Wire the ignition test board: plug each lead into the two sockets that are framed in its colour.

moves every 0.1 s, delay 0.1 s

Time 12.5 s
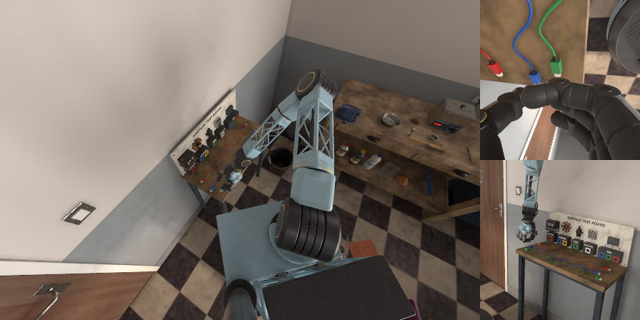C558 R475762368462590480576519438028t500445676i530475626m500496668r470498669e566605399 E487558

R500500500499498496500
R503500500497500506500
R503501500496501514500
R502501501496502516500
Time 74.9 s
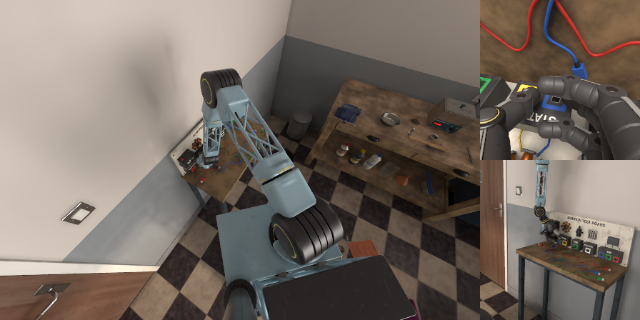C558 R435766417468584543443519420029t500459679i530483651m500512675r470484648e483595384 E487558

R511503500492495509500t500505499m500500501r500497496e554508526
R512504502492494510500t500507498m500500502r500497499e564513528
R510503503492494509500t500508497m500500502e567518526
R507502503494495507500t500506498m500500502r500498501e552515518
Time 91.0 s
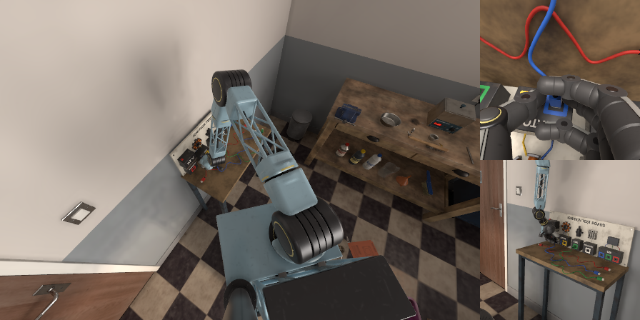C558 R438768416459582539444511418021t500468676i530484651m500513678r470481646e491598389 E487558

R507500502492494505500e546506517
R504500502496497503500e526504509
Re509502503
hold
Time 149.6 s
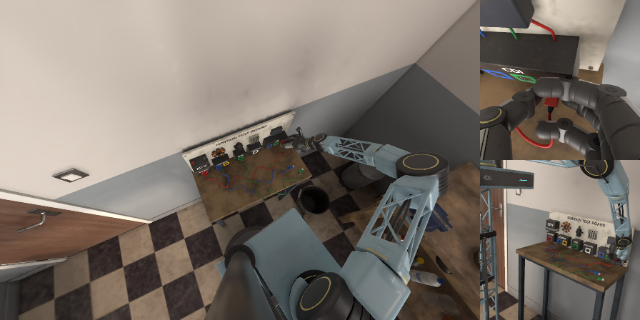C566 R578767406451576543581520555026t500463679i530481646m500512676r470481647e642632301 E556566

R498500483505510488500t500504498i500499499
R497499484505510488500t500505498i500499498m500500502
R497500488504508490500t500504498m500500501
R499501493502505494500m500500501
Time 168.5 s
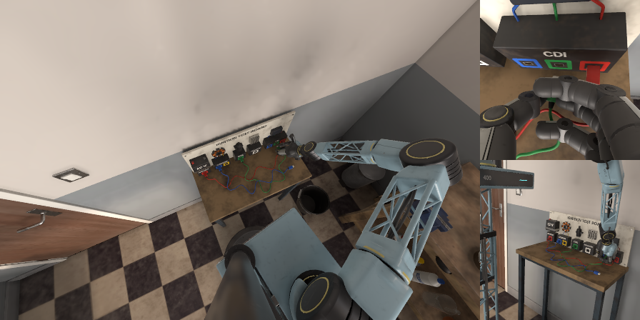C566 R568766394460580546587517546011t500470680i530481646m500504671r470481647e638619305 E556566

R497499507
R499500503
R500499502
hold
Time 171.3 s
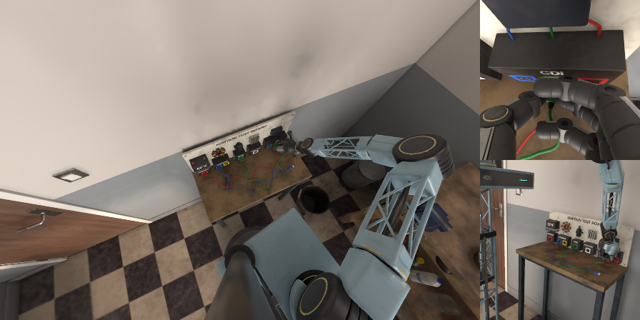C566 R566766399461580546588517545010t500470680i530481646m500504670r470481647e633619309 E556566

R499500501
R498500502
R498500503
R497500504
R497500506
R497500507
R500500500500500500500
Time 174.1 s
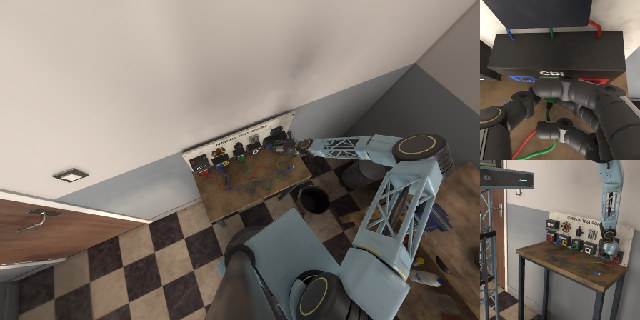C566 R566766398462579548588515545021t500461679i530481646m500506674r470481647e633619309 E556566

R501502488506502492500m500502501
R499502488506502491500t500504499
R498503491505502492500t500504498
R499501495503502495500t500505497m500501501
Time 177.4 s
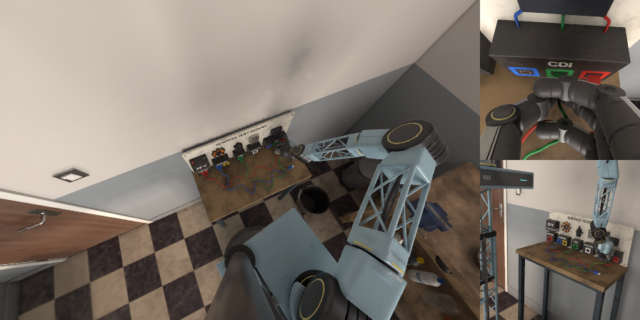C565 R565767397474579555591500542001t500485677i530481646m500509678r470481647e624613317 E556566

R493500517t500509496
R493499519t500510496m500494496
R493499521502500501500t500510497m500490496
R500501502500500500500t500510498m500487497
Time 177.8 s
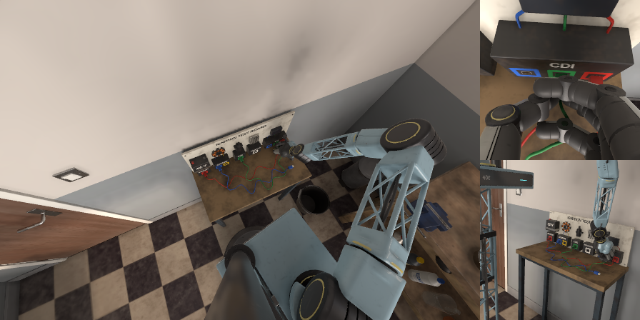C565 R564767397474580555591500543002t500487675i530481646m500513676r470481647e622613318 E556566

R501500502501500500500
R500501503t500500501m500494500
Rm500490499
R500500504t500499499m500488498
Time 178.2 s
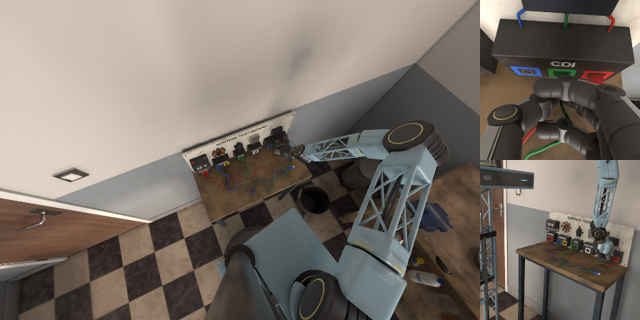C566 R565767396474579555591500543002t500487676i530481646m500513678r470481647e624612316 E556566

Rm500487497
R499500504501500500500t500484499m500493498
Rt500486497m500498498
Rt500487496m500503498
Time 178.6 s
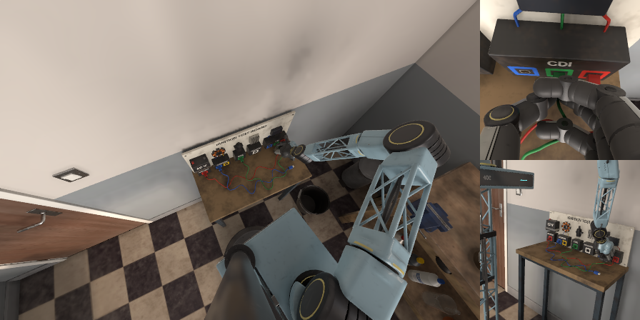C566 R566767396474579555591500542003t500482677i530481646m500508678r470481647e625613316 E556566

Rt500486498m500509499
Rt500495501m500510500
Rt500499503m500514503
Rt500503502m500512504
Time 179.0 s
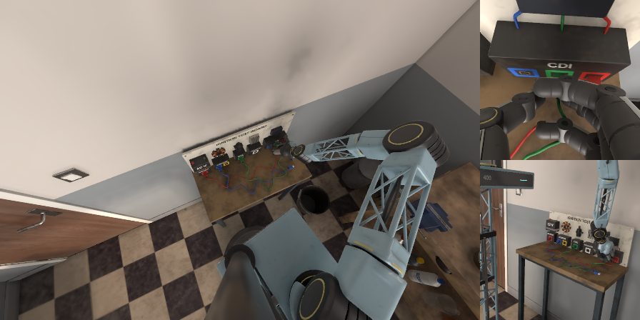C566 R565767397474579556591500542024t500466674i530481646m500513676r470481647e625613316 E556566

Rt500504501m500502502
Rm500494500
Rt500502500m500492499
Rm500494499
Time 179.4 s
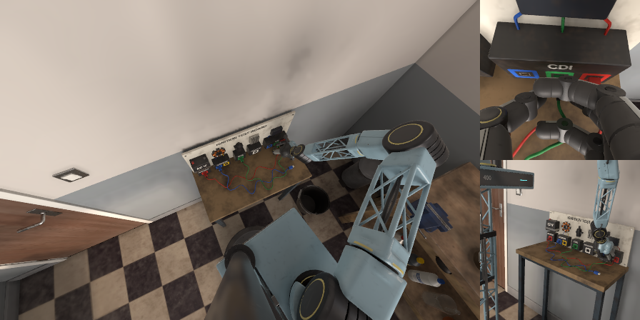C566 R565767397474579556591500543027t500470676i530481646m500520679r470481647e625613316 E556566

Rt500501500
hold
R500499499m500498500
R501496497m500497500
R503492493500501500500m500496499
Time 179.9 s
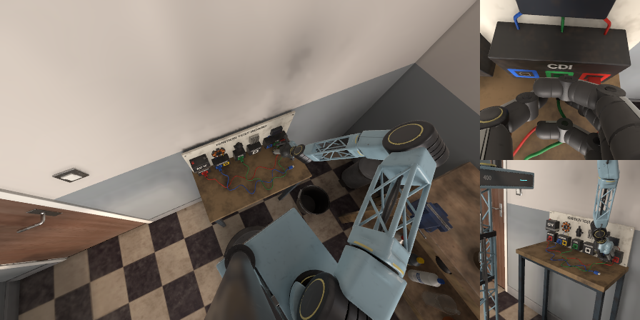C566 R565767396474579556591500543021t500471676i530481646m500515678r470481647e625613316 E556566

R505486486501503501500m500497499
R508482478501506502500m500500499
R513480470501512503500m500502500
R513481466501518504500
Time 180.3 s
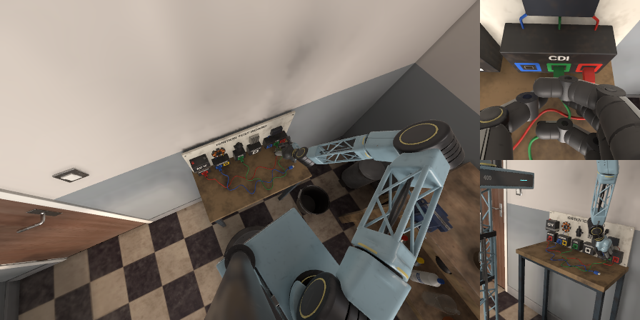C566 R568761390476578558593501537018t500471676i530481646m500512677r470481647e628608313 E556566

R511486466502523505500
R507492470502527506500
R504498475502529507500
R501501479503529506500
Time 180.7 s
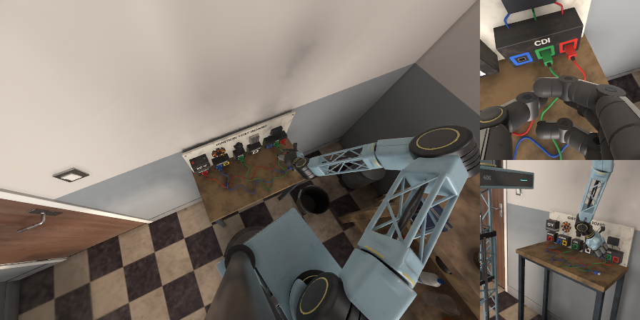C566 R572756377491575565600508504020t500471676i530481646m500514678r470481647e635605307 E556566

R500502481503529506500e503528500
R500502481502529506500
R499502482502529506500
R499503482502529506500
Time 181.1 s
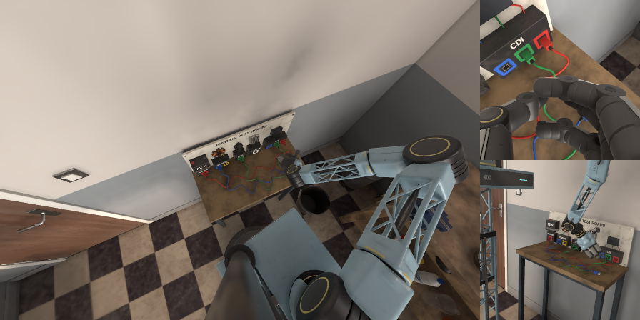C566 R573756370512573567592517465020t500471676i530481646m500514678r470481647e637615306 E556566

R499504482503528505500
R500506480503525505500
R500513477502521504500
R501518475501517503500
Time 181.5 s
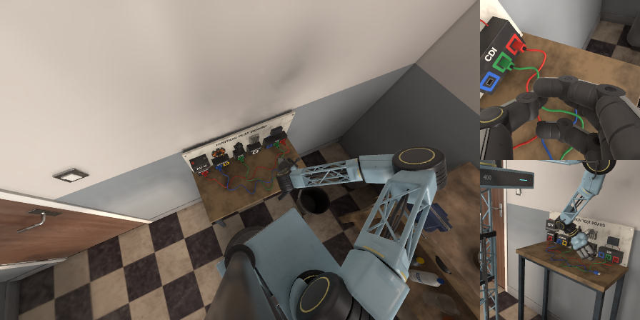C566 R574758361529573562572526435020t500471676i530481646m500514678r470481647e638629304 E556566

R500522475501511502500
R501521478501507501500
R501517483
R501510489500502500500
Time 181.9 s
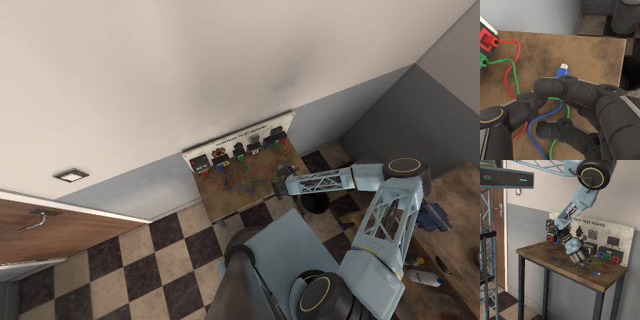C566 R574766352536573557560529426020t500471676i530481646m500514678r470481647e639642302 E556566

R500504495500501500500
R500501499
hold
hold
Rt500482500i500507509m500485493r500495491
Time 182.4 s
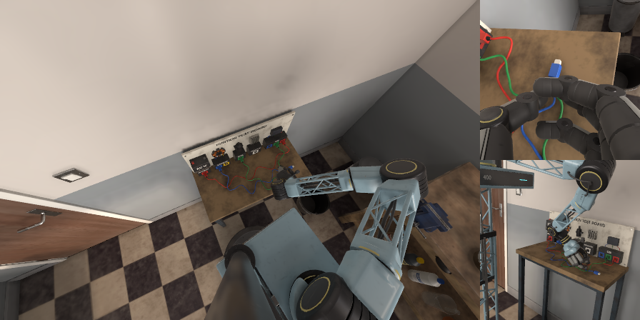C566 R574768350537573557559529425020t500471676i530481646m500514678r470481647e639645301 E556566

Rt500474500i500513512r500493489
Ri500513512m500486493r500493489
Ri500510509m500492494r500496491
Ri500506507r500498493
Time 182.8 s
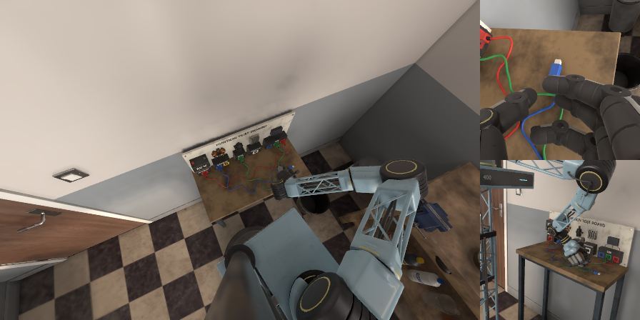C566 R574768350537573557559529425025t500452676i530491656m500501671r470475637e639645301 E556566

Ri500504506r500499493
Rt500499500i500504506r500500494
Ri500504506r500500494
Ri500504505r500501494
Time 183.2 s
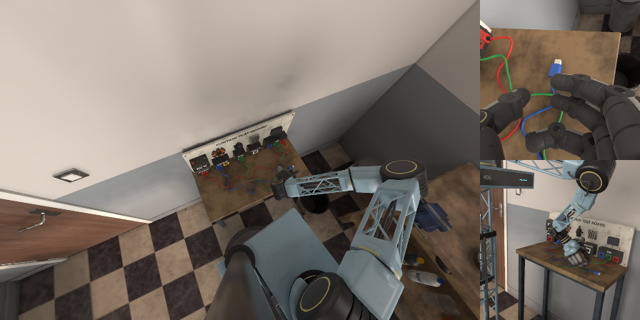C566 R574768350537573557559529425027t500446676i530497664m500496667r470473629e639645301 E556566

Ri500505505r500501494
Ri500505505r500501494
Ri500505505
R501500500i500505505
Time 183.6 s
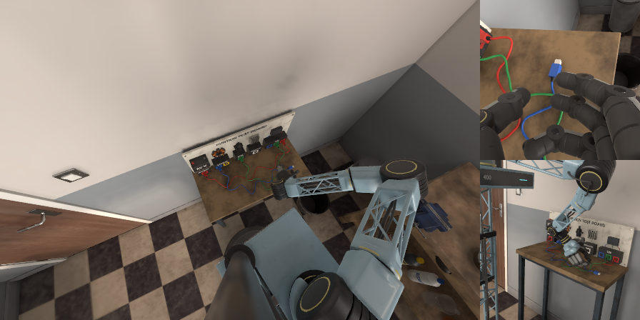C566 R574768350537573557560529425027t500446676i530504672m500496667r470474620e639645301 E556566

R505502503i500505504
R510503507i500505504
R518506513
R524510518
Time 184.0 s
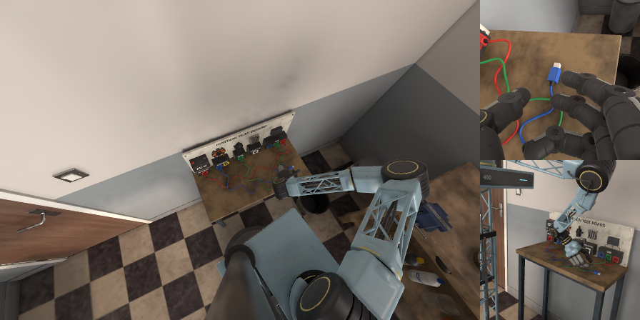C566 R577769352537573557559529425027t500446676i530510677m500496667r470475619e639645301 E556566

R523514517
R516517512
R507517505
R502515501
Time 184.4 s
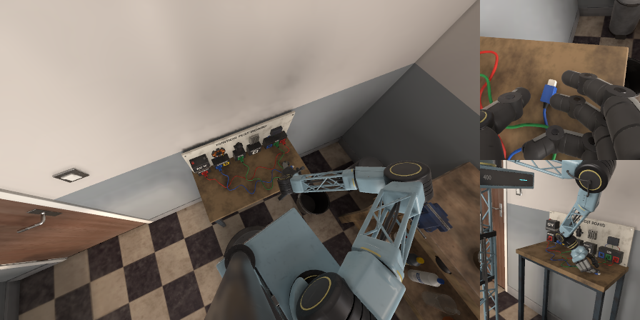C566 R585775358537573557559528425027t500446676i530511678m500496667r470475619e641645299 E556566

R500510500500501500500
R500506500
R501502500
hold
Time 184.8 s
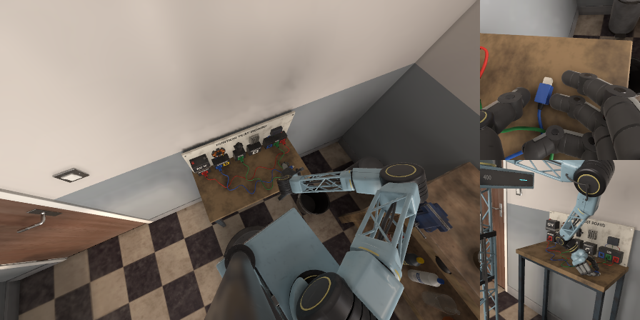C566 R585779358538573557559528424027t500446676i530511678m500496667r470475619e640648299 E556566

R500500500
Rm500501501
Rt500512500
Rt500523501m500502502
hold
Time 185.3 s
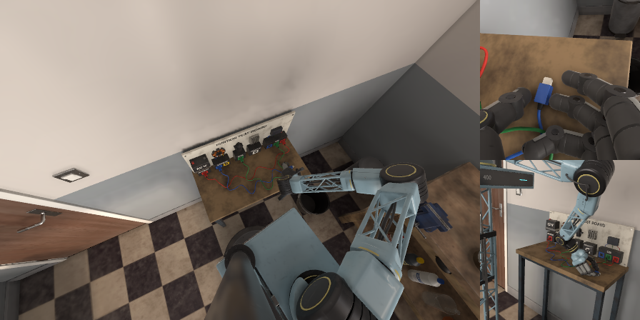C566 R585779358537573557559528424022t500450676i530511678m500496667r470475619e640648299 E556566

Rt500521501m500503502
Rt500521500
Rt500523499m500499500
Rt500523497m500496498
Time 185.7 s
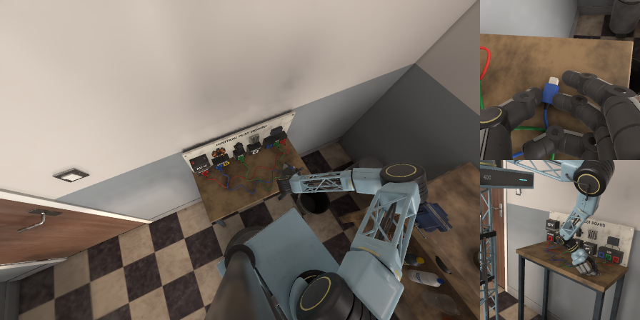C566 R585778359537573557559529424012t500465679i530511678m500500669r470475619e640648299 E556566

R502503498499500500500m500490495
R503504498m500485492
Rm500485491
Rm500484490
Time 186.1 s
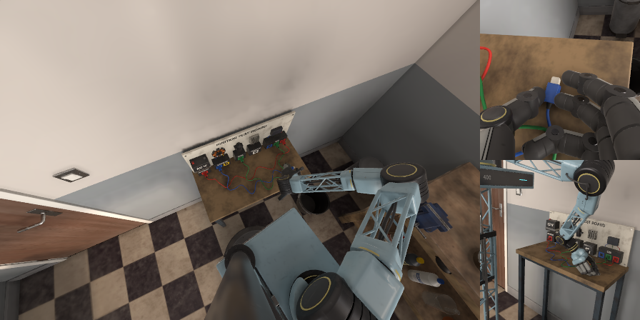C566 R585778359537573557559529425011t500467680i530511678m500502670r470475619e641648299 E556566

Rm500484489
hold
hold
R502501499
R502497499
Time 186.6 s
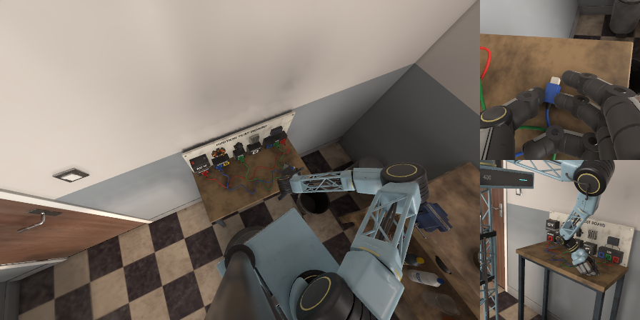C566 R585778359537573557559529425011t500467680i530511678m500502669r470475619e641648299 E556566

R501489499499498500500
R498480501500494500500
R495475503499489499500
R493476506499484498500
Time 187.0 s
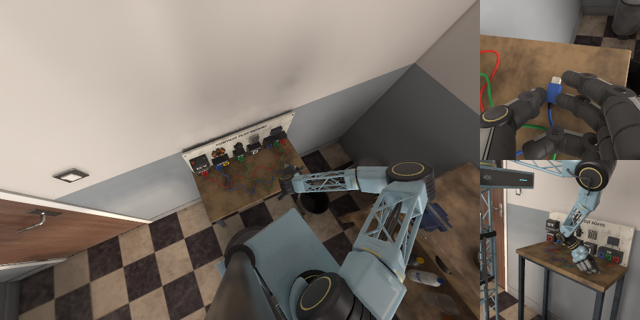C566 R585773359534574558563528428011t500469680i530511678m500504670r470475619e642643298 E556566

R489481509498478498500
R486487511498473499500
R484490513498471499500
R483492513498470498500
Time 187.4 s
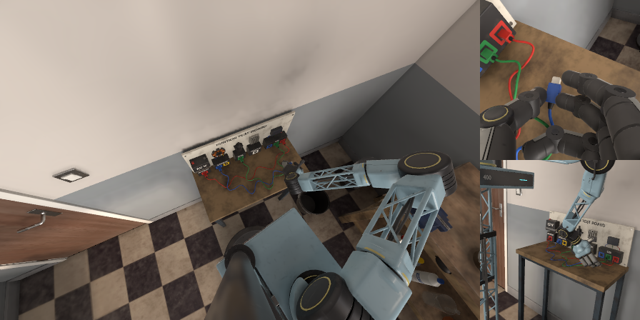C566 R580766363516574565584524451011t500469680i530511678m500504670r470475619e643629300 E556566

R482493514498469498500
R482493515498469498500
R483492515498469499500
R483492515497469499500
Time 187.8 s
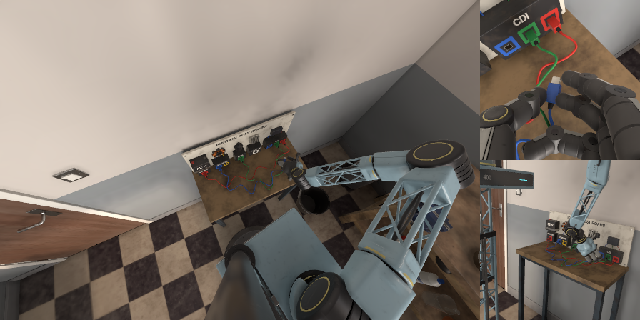C566 R572763368491576565597520489011t500470680i530511678m500504670r470475619e641617303 E556566

R483494516497470499500
R483496517498471498500
R484500520498474499500
R486505523498478499500
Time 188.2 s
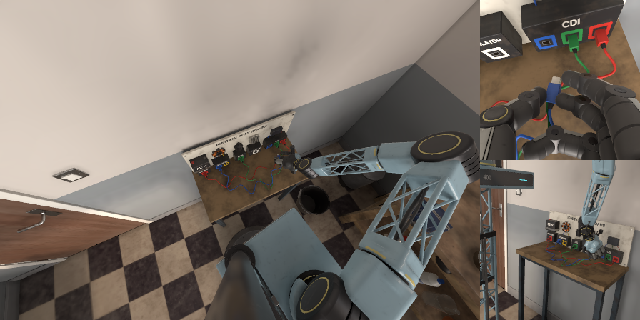C566 R564761375469578554594517529011t500470680i530511678m500504670r470475619e638609304 E556566

R487511523499484499500
R489513522499488499500
R492510516499492500500
R495506511500495500500
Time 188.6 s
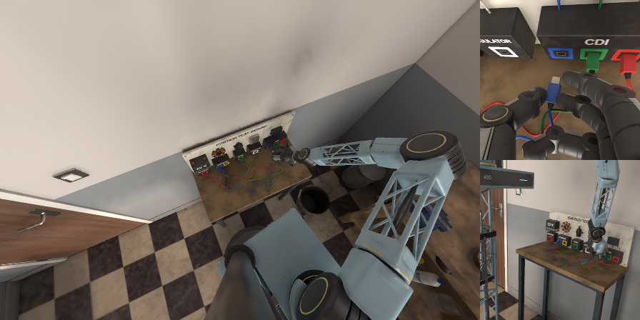C566 R559765383459580544586517548011t500470680i530511678m500504670r470475619e635613308 E556566

R497503505
hold
hold
hold
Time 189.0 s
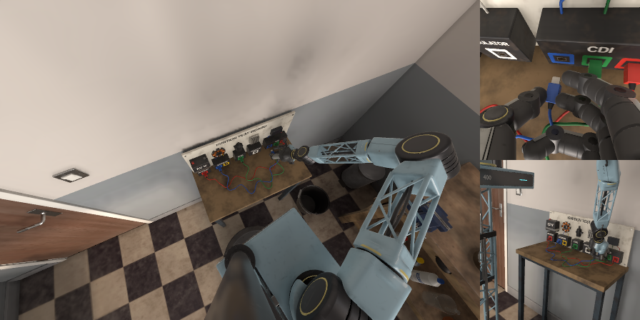C566 R558766385458580543584517551011t500470680i530511678m500504670r470475619e634616309 E556566

hold
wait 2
Ri500487493m500486494r500505511
Ri500482491
Ri500483491r500504510
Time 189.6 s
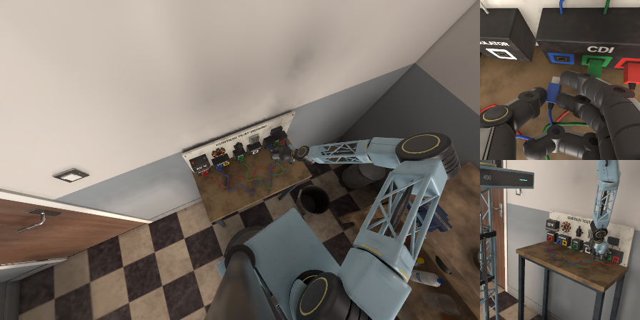C566 R558766385458580543584517551011t500470680i530505675m500504671r470476624e634616309 E556566

Ri500488492m500484492r500502508
Ri500493494m500483490r500501507
Ri500495494r500501507
Ri500496494r500501506
